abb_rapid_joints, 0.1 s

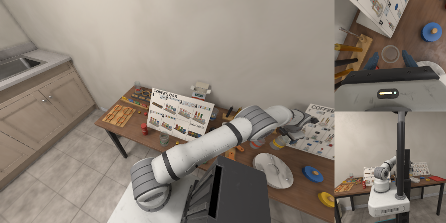R joints 135 64 50 -10 39 20, -549 -567 123, -40 -25 -88, -52 86 0, 68. Torso joints 476. Base. Head -66 47. Camera -44 77 757, 28 -62 -73, -91 -41 0
MoveAbsJ [135.4,64.0,50.2,-9.8,38.7,19.7], vmax, fine, tool0;
g_MoveTo 68.3;
Set_torso [476.2];
Set_base [0.0,0.0,0.0];
Set_head [-65.8,47.0];

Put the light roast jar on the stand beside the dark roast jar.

MoveAbsJ [135.4,64.9,50.3,-10.0,37.6,19.9], vmax, fine, tool0;
Set_base [0.1,0.0,0.0];
Set_head [-65.7,47.0];
